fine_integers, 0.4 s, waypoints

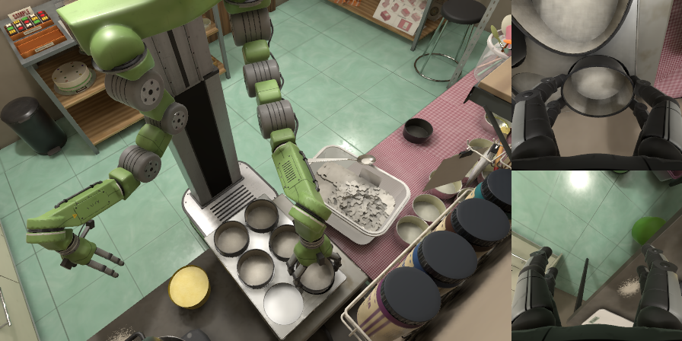R 217 -577 97, 0 0 -100, 81 59 0, 126, tips 18 -74 147, 18 74 147, -18 74 147, -18 -74 147. L 679 -101 141, 21 -7 -97, 28 96 -1, 87, tips 19 54 147, 18 -50 147, -18 -53 147, -18 56 146. Base. Camera 838 -343 1032, -48 31 -82, 63 77 -8
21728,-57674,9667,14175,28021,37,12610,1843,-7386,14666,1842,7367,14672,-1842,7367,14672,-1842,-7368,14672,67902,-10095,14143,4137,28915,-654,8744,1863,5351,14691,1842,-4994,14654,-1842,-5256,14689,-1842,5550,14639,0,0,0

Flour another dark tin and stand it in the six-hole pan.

21716,-57669,9669,14173,28018,32,12610,1843,-7381,14669,1842,7362,14675,-1842,7362,14675,-1842,-7362,14675,67914,-10111,13820,4128,28900,-665,7280,1806,3643,14689,1842,-2090,14353,-1842,-2363,14493,-1842,2265,14435,0,10,-1
